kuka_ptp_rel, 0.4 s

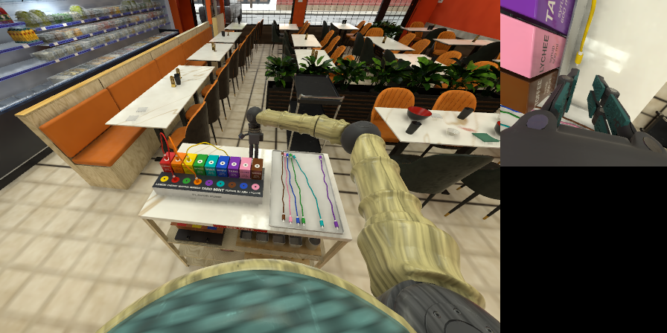R joints 84 33 83 72 96 84 -36, 870 -185 1005, -16 4 -99, 95 -25 -16, 27. Torso joints 838. Base. Head -11 46. Camera 130 -17 1687, 68 -14 -72, -19 -98 0

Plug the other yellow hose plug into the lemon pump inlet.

PTP_REL {A1 -2.01, A2 0.35, A3 1.69, A4 -0.43, A5 2.39, A6 -2.37, A7 -1.34}
GRIP(21.1)
